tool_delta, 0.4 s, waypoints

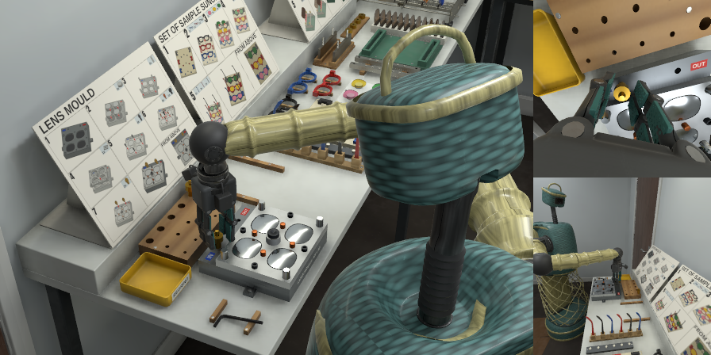R -112 1040 1225, 1 100 0, 85 0 53, 35. Base. Camera 1115, 0 59 81, 100 1 0

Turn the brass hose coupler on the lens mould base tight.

R500500500500500403500 B500500500
